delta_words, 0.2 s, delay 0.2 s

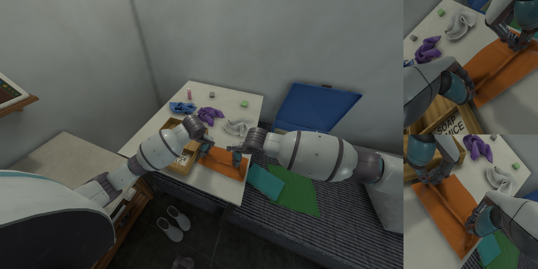R 185 645 363, 0 96 -29, 2 29 96, 0, tips 21 50 154, 31 60 154, 6 61 155. L 9 650 422, -16 95 -25, -51 -30 -80, 0, tips 22 -51 152, 30 -69 154, 6 -65 152. Base. Head 22 49. Camera 690, 0 75 66, 100 0 0

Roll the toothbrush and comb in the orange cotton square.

R right 2 down 4 away 2 tipnear 1 open 1t503520492i498488496m500493496 L right 1 down 3 away 2 tipaway 0 open 1t501489496i499511496m500501500 B500500500
